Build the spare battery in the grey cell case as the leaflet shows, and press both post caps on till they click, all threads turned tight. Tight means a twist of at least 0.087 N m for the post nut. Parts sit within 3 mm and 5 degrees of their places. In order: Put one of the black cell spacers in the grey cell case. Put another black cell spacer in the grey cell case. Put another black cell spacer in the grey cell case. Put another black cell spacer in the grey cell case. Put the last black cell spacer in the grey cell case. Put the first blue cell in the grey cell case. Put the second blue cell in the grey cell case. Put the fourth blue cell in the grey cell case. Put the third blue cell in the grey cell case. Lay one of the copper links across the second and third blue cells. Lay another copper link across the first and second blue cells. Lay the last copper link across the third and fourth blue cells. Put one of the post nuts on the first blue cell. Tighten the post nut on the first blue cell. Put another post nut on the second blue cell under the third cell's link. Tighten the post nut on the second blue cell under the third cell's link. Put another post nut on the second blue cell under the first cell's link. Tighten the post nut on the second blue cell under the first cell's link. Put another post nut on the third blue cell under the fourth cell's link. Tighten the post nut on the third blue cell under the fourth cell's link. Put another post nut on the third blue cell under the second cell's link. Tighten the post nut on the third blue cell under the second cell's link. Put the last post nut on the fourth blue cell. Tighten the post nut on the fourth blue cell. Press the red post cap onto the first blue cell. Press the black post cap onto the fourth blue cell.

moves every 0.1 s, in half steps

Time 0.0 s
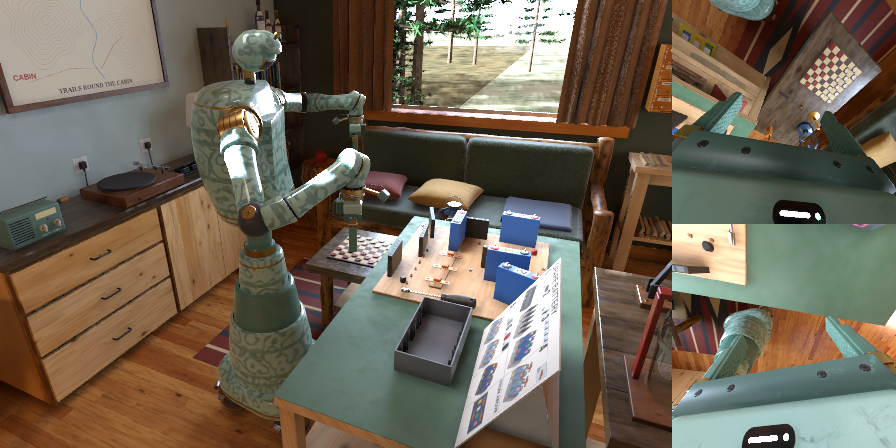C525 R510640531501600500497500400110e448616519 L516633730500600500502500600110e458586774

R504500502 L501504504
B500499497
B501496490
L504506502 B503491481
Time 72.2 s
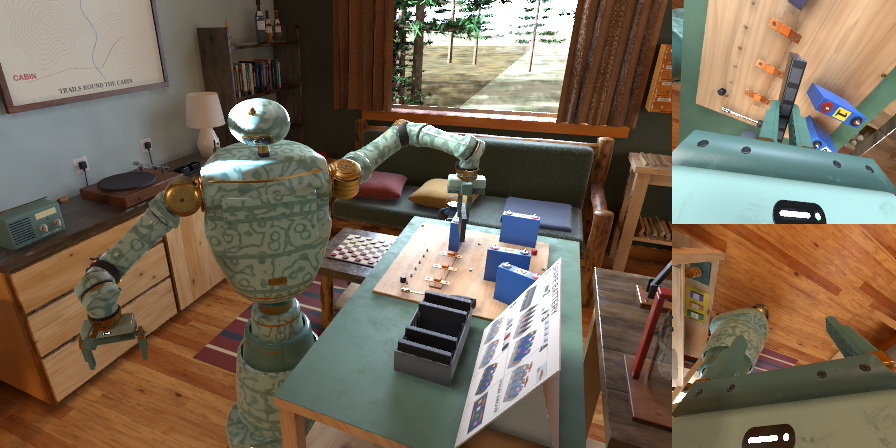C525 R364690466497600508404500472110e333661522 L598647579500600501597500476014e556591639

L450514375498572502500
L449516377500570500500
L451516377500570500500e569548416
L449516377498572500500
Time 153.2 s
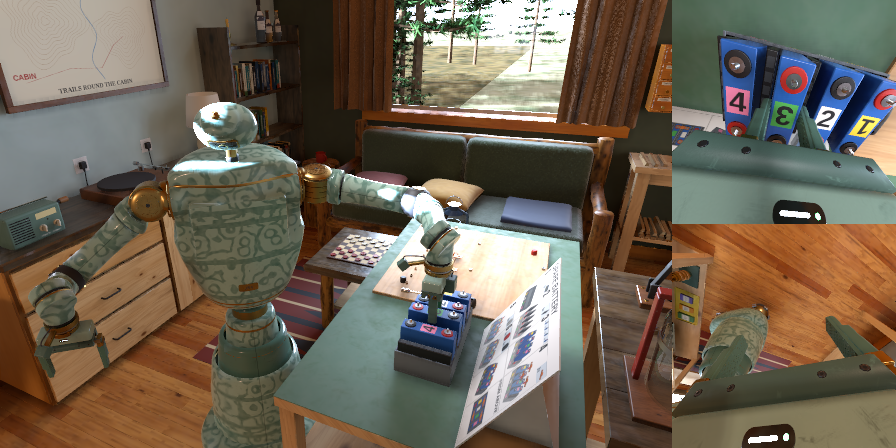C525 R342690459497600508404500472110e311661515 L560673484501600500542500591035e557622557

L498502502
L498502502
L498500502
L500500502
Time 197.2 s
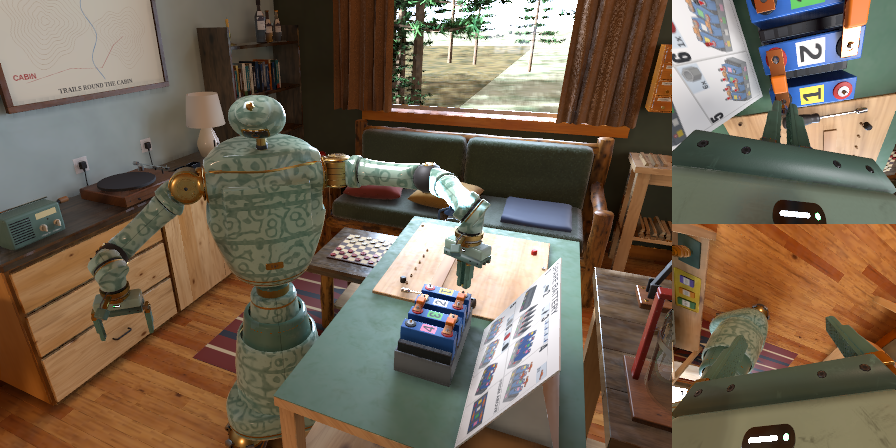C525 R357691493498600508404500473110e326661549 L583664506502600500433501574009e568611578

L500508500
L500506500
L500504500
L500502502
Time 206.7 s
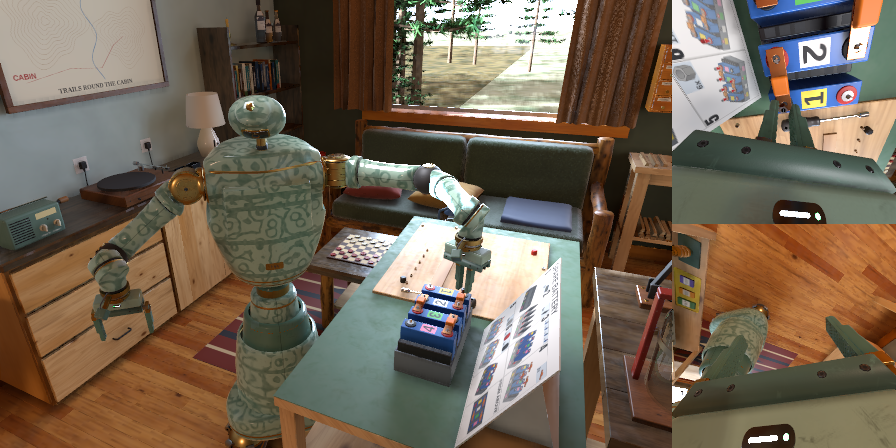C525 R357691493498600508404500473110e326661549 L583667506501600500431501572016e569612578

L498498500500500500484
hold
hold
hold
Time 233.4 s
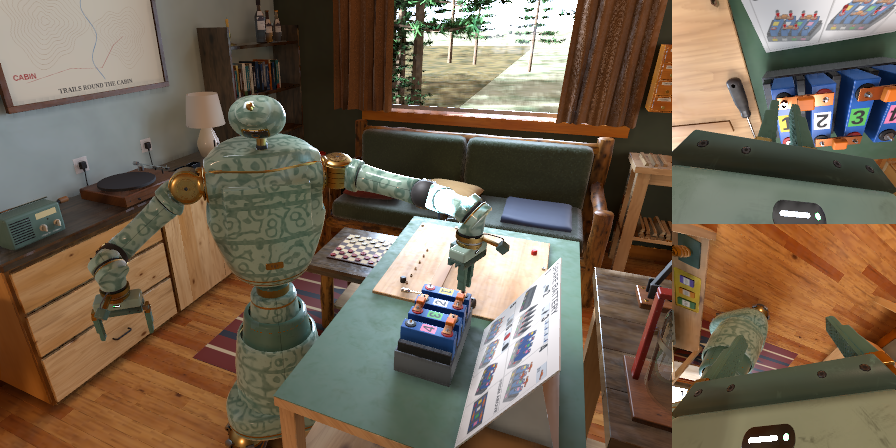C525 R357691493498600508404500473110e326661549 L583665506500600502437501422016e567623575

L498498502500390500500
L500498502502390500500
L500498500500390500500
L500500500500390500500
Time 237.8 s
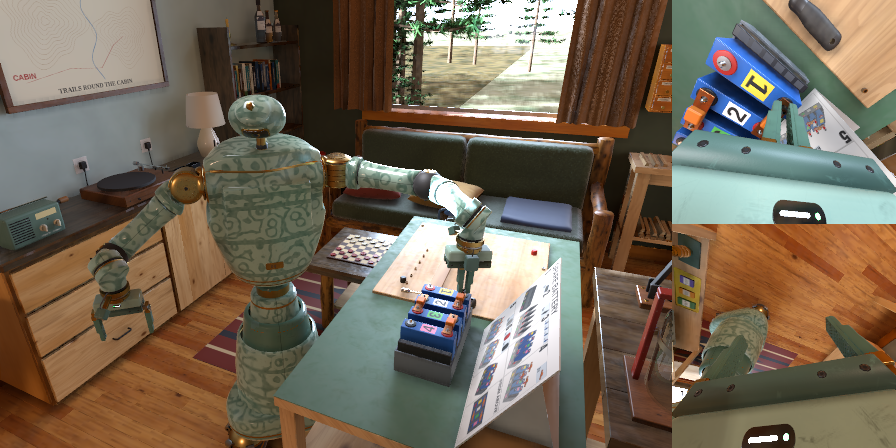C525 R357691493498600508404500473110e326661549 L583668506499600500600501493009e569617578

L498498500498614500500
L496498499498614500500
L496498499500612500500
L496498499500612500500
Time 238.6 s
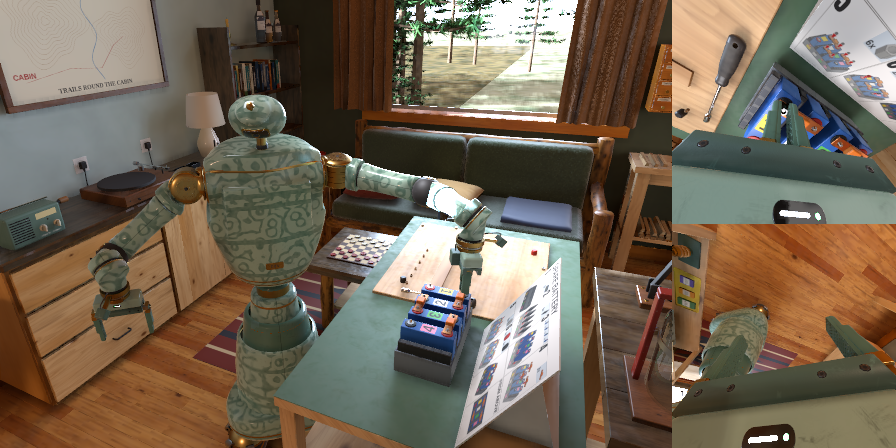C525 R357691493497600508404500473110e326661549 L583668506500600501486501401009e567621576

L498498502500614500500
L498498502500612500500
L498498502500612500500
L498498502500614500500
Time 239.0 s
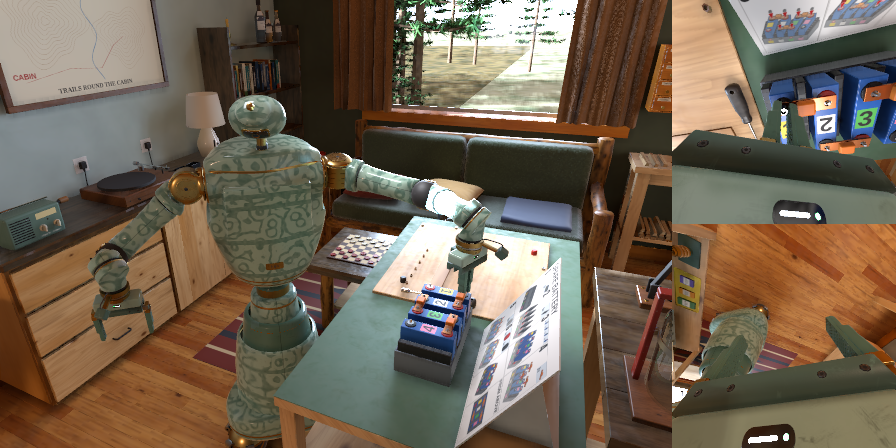C525 R357691493498600508404500473110e326661549 L583668506501600501418502442009e567624576

L498498502500610500500
L498496504500586500500
L499496504500564500500
L500496502500548500500
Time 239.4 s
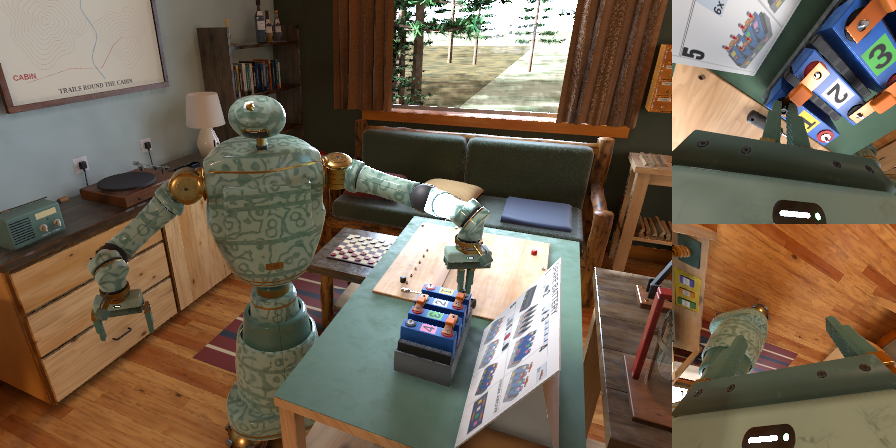C525 R357691493498600508404500473110e326661549 L583668506501600501400501503009e567627576

L500496502500542500500
L500496502500538500500
L500496502500536500500
L502496502500532498500
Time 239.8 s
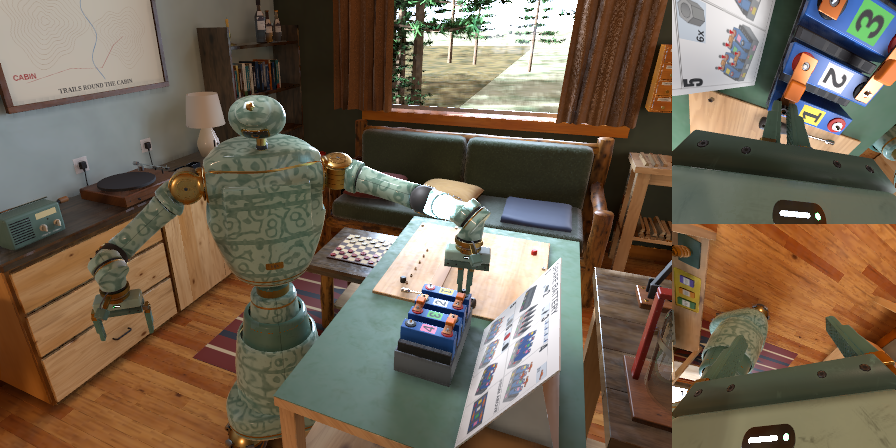C525 R357691493498600508404500473110e326661549 L583668506501600500405501530009e566628575

L502496502500530498500
L502496502500526498500
L502496502500522500500
L502496502500518500500
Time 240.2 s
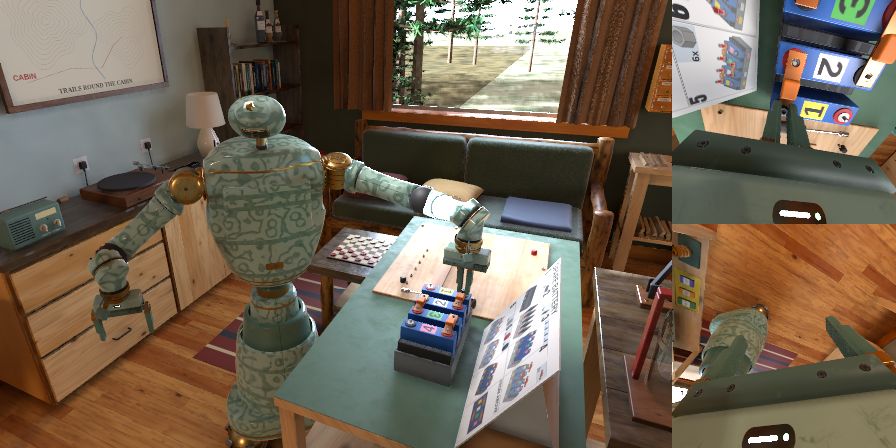C525 R357691493498600508404500473110e326661549 L583668506501600500412501547009e566628575

L502496502500516498500
L502496502500512498500
L502496502500508500500e495512495
hold
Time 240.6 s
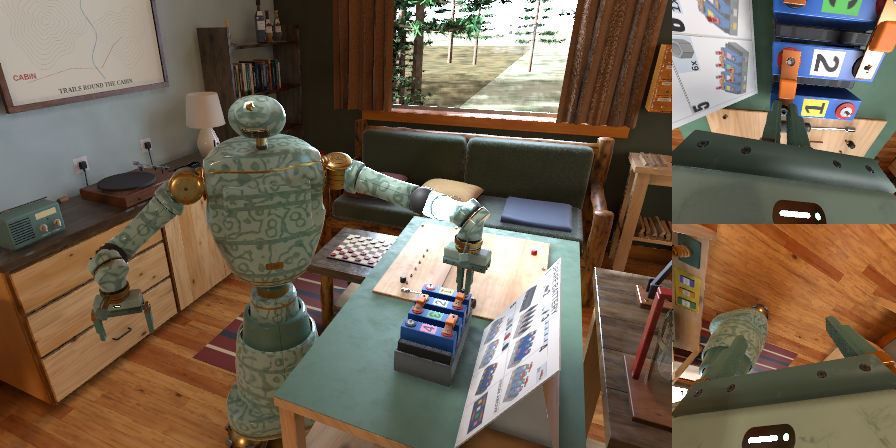C525 R357691493498600508404500473110e326661549 L583668506501600500416500555009e565630575

L502496502498502498500
hold
hold
L502496502500500500510
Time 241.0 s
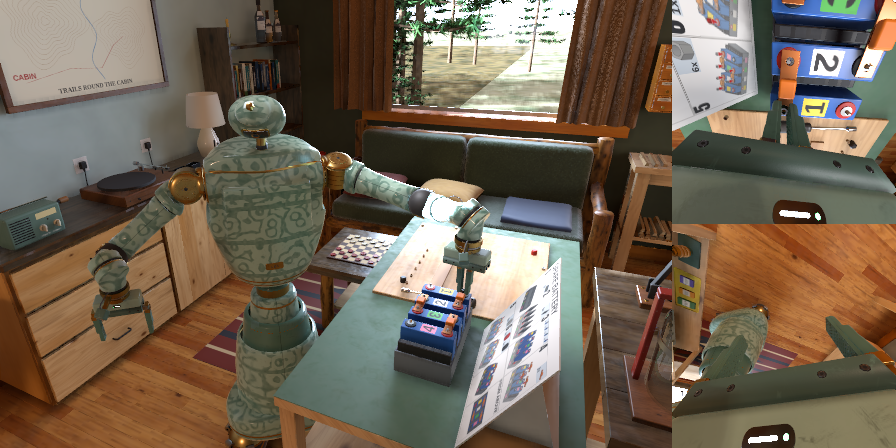C525 R357691493498600508404500473110e326661549 L583668506501600500417501556009e565630575

L502496502500500500504
hold
hold
L500496500
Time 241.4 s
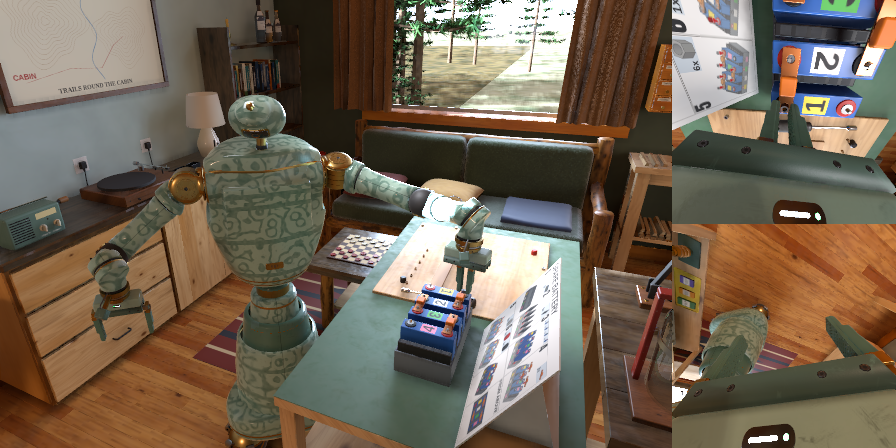C525 R357691493498600508404500473110e326661549 L583668506501600500417501556013e565630575

L500476502
L501456508500496500517
L503454523500488500500
L509468541500478500500
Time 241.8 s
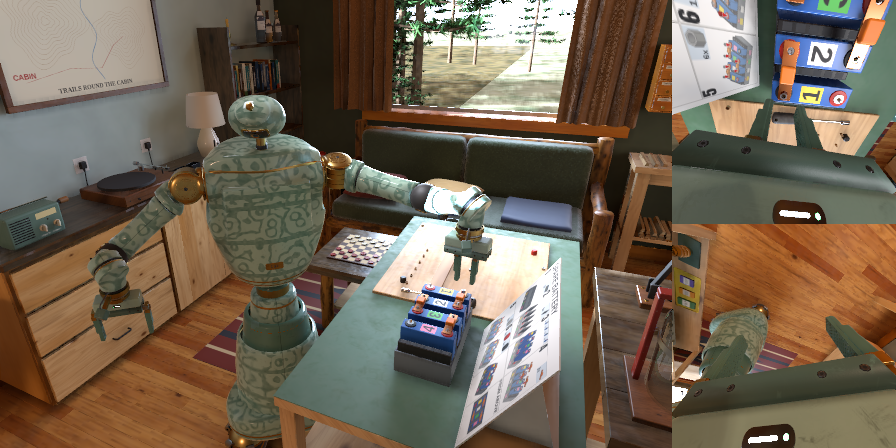C525 R357691493498600508404500473110e326661549 L584660509501600500414501551030e567627576

L515486571500464500500
L522500598500448500500
L525512618502436502500
L524520624502432502500
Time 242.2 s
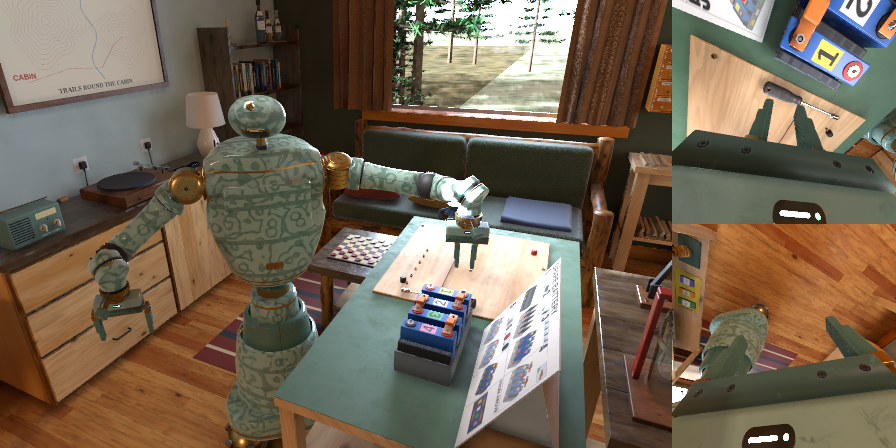C525 R357691493498600508404500473110e326661549 L588661529502600500401501515030e574624596

L526524628502428502500
L526524630500428502500
L526522628500430502500
L528522631502428502500
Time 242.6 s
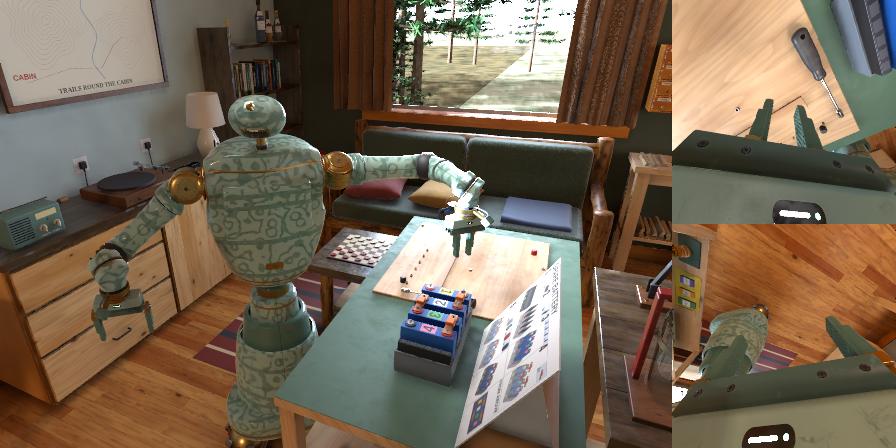C525 R357691493498600508404500473110e326661549 L594667556501600500407501464030e575615623

L526522628502428502500
L526522626500430500500
L528522627500430500500e459440583
L528522627500430502500e456452573
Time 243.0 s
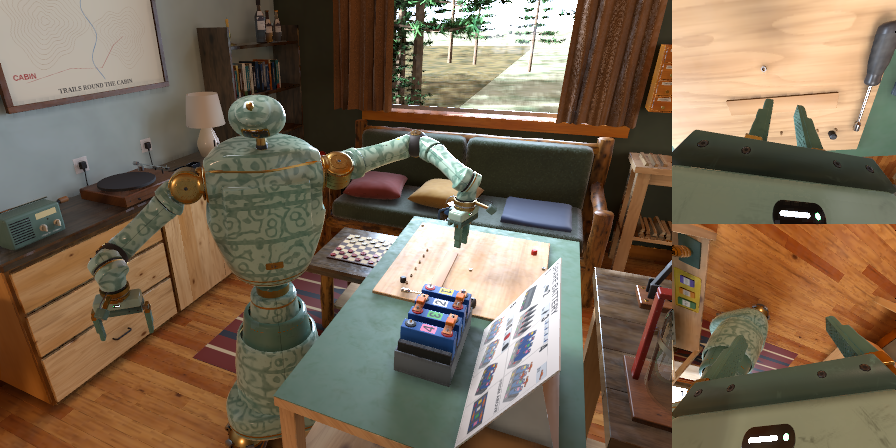C525 R357691493498600508404500473110e326661549 L600671583500600501437501422030e568601644

L526522624500430502500e455460565
L528524627500430500500
L526522624500432500500
L526522624500430500500
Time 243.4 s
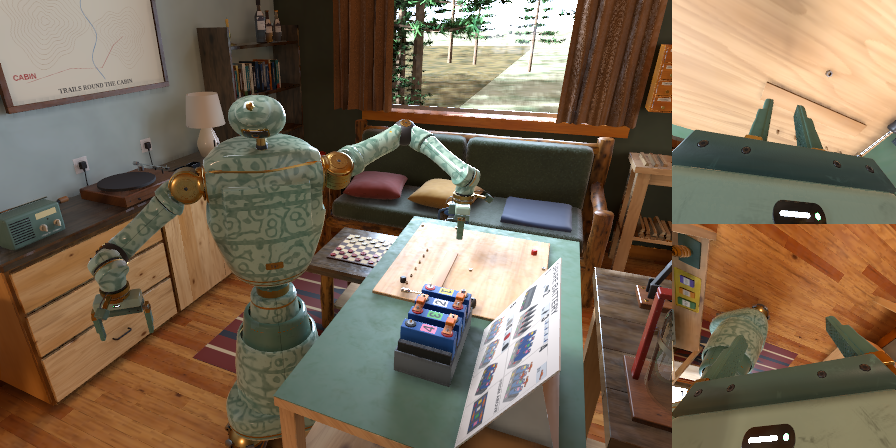C525 R357691493498600508404500473110e326661549 L605677609499600500483500401030e559593656

L528522625500430500500
L528524627502430500500
L528524627502430500500
L528522625500430500500
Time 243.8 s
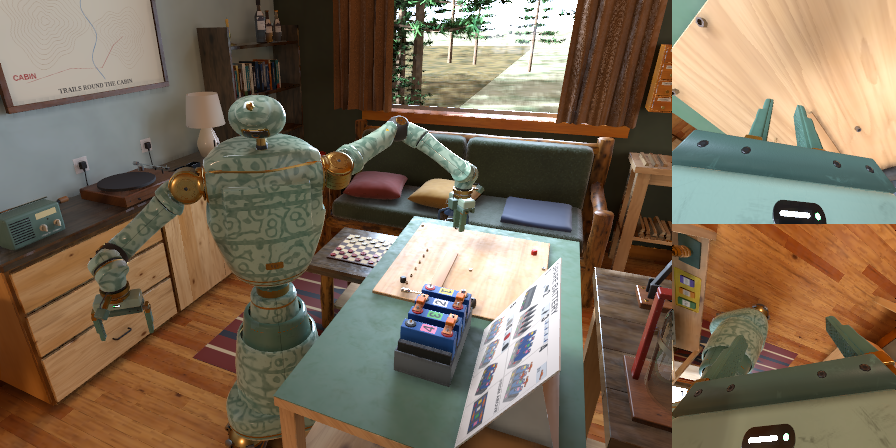C525 R357691493498600508404500473110e326661549 L611682636499600500534500406030e554591661

L528522625500430500500
L526524624500432500500
L525524616500436500500
L523522604502442500500e503540508
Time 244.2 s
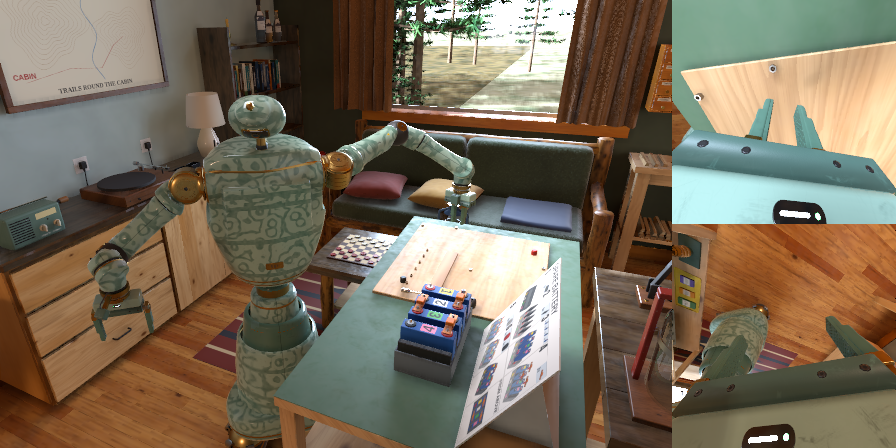C525 R357691493498600508404500473110e326661549 L617687661499600499574500433030e553596664

L518526577502458498500e503546510
L512528548502474498500e503544508
L505518521502488500500e501528504
L501506506e502510500
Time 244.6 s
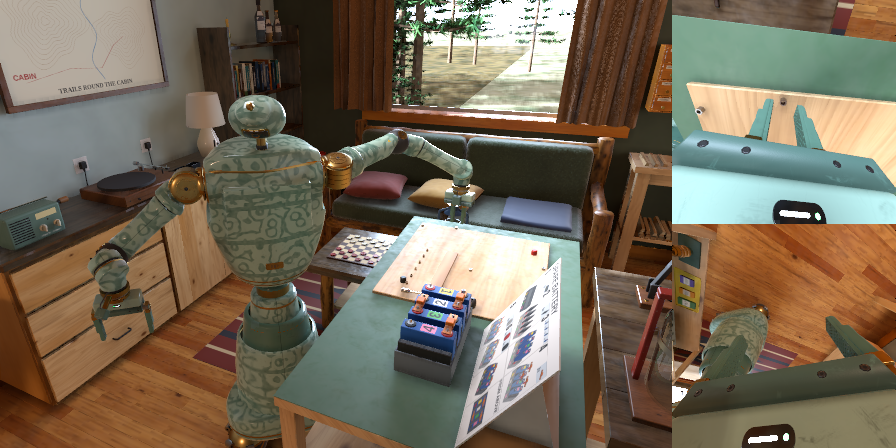C525 R357691493498600508404500473110e326661549 L619691670499600500585500447030e553604665

hold
hold
hold
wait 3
L498504498500496500500
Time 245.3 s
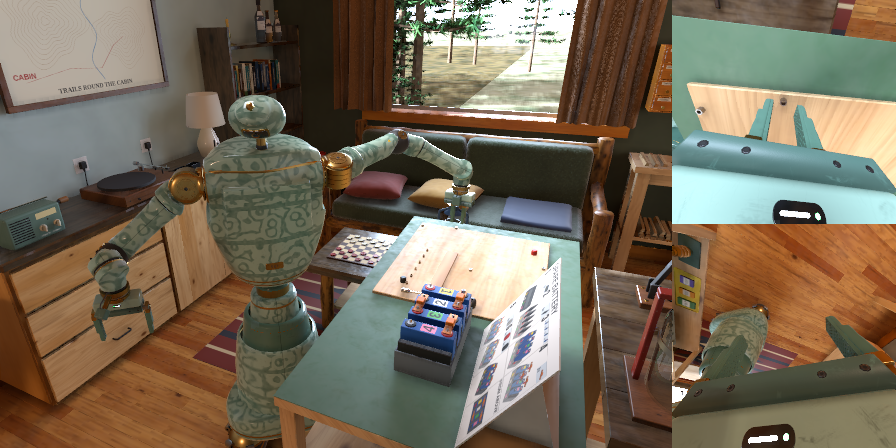C525 R357691493498600508404500473110e326661549 L619691670499600500585501447030e554604665

L498512498500492500500
L498520498
L498526500500496500500
L498524500e499524506
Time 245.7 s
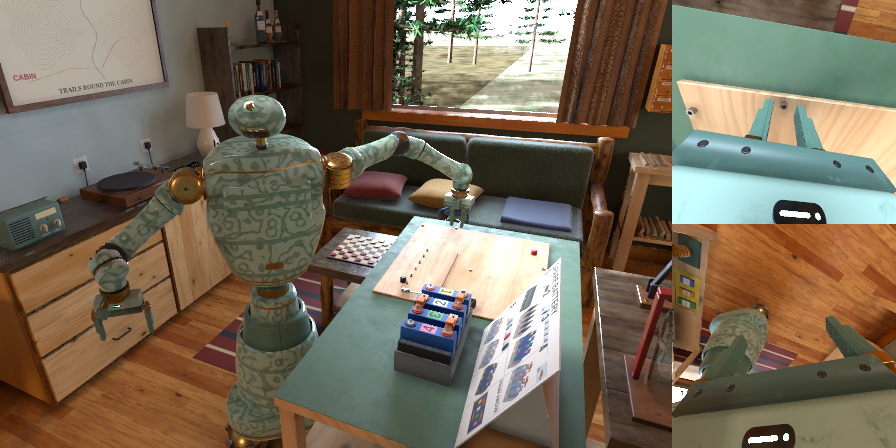C525 R357691493498600508404500473110e326661549 L618696670499600500587501451030e554606665

L500518502
L500510502
hold
hold
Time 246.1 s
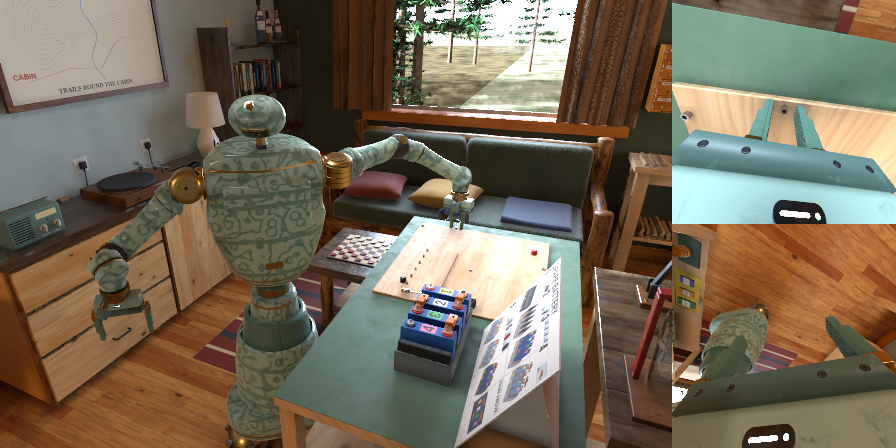C525 R357691493498600508404500473110e326661549 L618697670500600500587501451030e554609666

L500498500
L500498500498500500470
hold
L500500500500500500500
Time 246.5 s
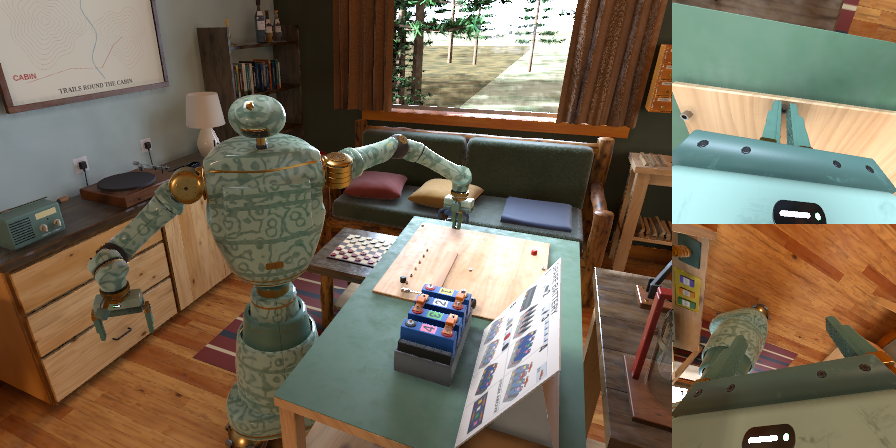C525 R357691493498600508404500473110e326661549 L619697670500600499587500451009e554609666

hold
hold
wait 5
L500476498
L501454492500498500500
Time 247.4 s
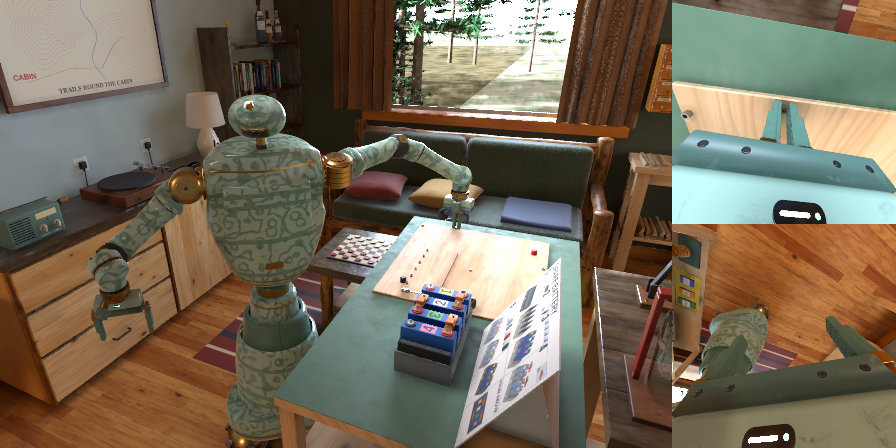C525 R357691493498600508404500473110e326661549 L619696670500600500587500451009e554608666

L505448476500496500500
L510458453500492500500
L518468422500486500500
L521474396500482500500
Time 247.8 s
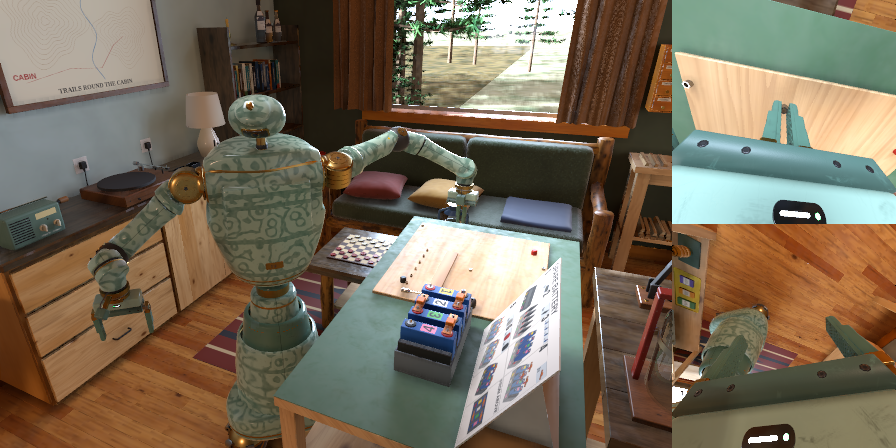C525 R357691493498600508404500473110e326661549 L621687660500600500590500456009e555601664

L521478382500478502500
L518478375500478502500
L516478375498478500500
L510476372498478500500
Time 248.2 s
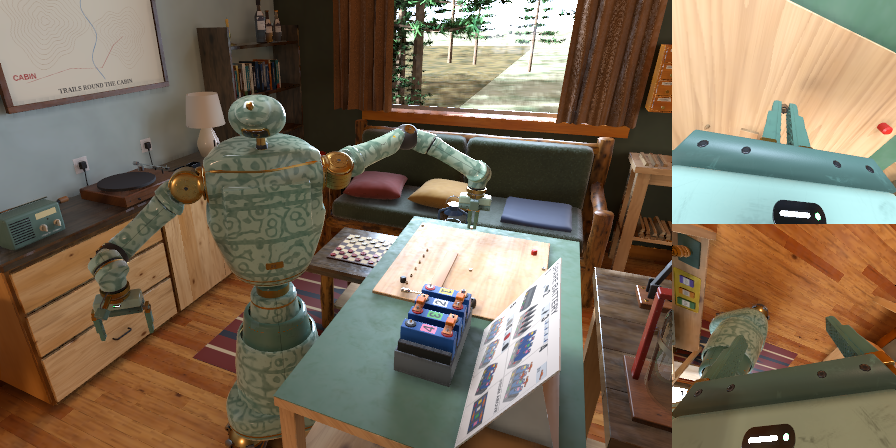C525 R357691493497600508404500473110e326661549 L625682635500600500596500471009e561597654

L506476374500478500500
L502478375500478500500
L498478373500476500500
L494478374500476500500
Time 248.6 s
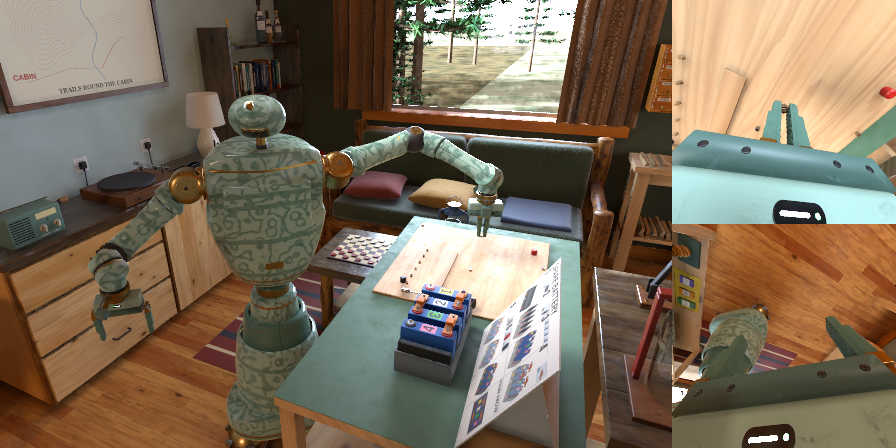C525 R357691493497600508404500473110e326661549 L625678608499600500599501487009e567598644

L488478377500478500500
L482476377498478500500
L476476374498476498500
L473478378500476498500
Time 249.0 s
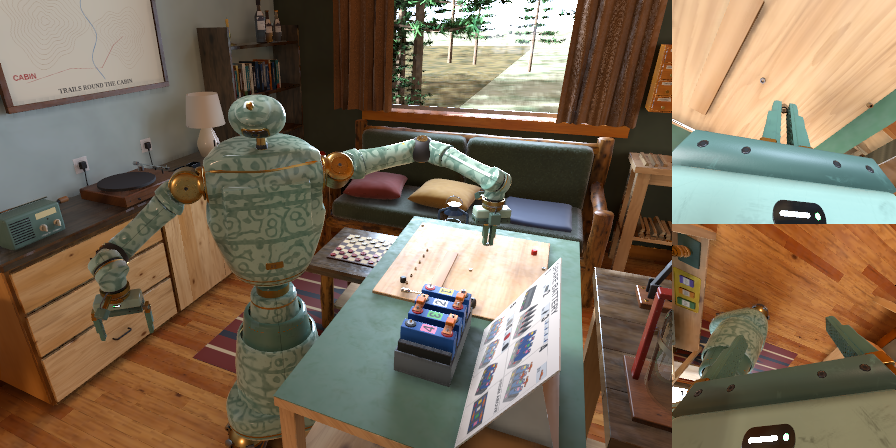C525 R357691493497600508404500473110e326661549 L622673581500600500600500504009e572605633

L467478381500478500500
L461478382498478500500
L455478383498476500500e508566418
L450478385500476500500e502550409
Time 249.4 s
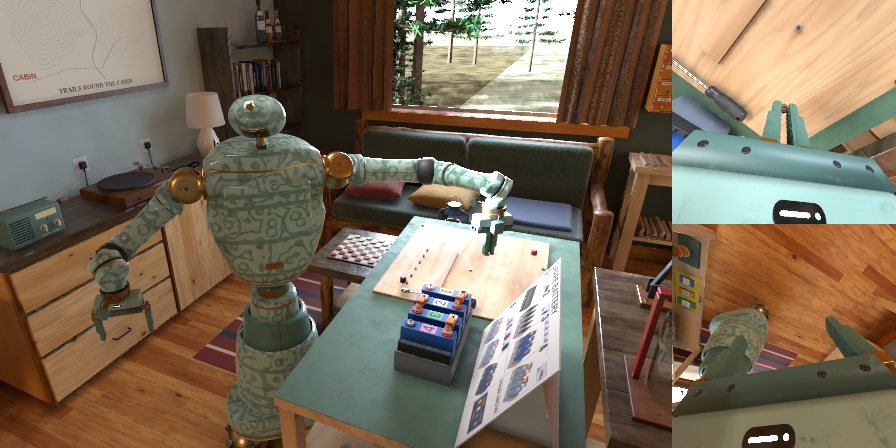C525 R357691493497600508404500473110e326661549 L614669557500600500598501521009e576620618

L444476386500478500500
L440478389500478500500
L433480393500476500500
L431480396500476500500
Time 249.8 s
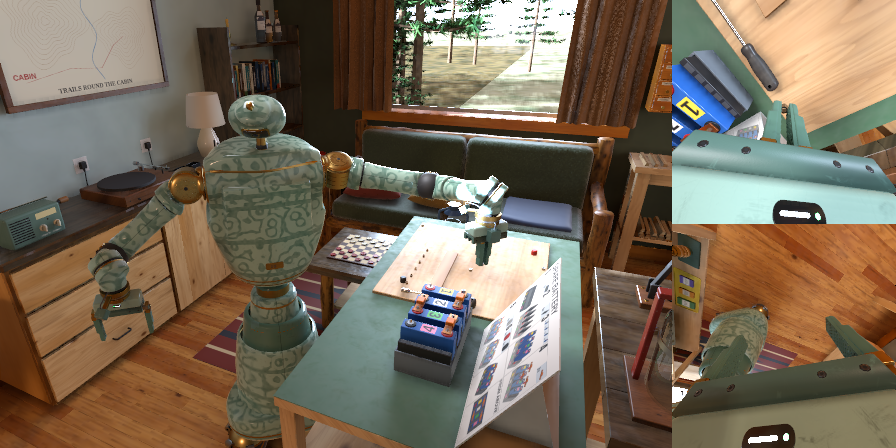C525 R357691493497600508404500473110e326661549 L601664533500600500593500537009e574626598

L424480400500478500500
L420480403498478500500
L416484404498478500500
L413488408500476500500
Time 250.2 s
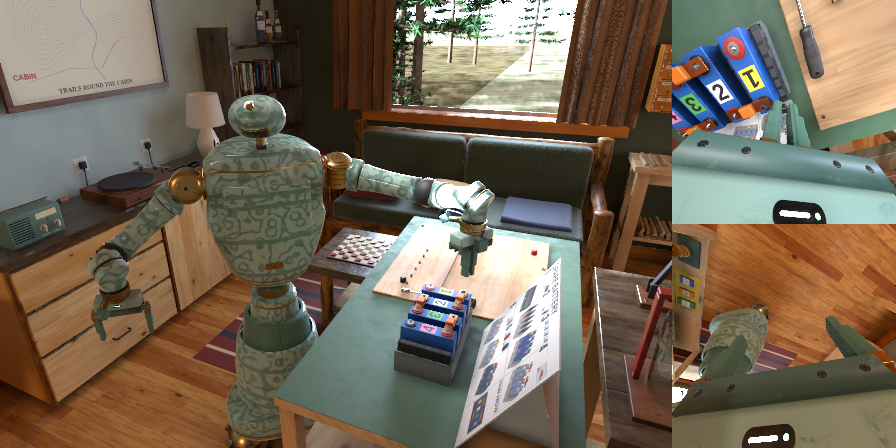C525 R357691493497600508404500473110e326661549 L584660512500600500586500552009e569624580

L409494412500478502500
L406498415498478502500
L404500419498478500500
L401500421500478500500
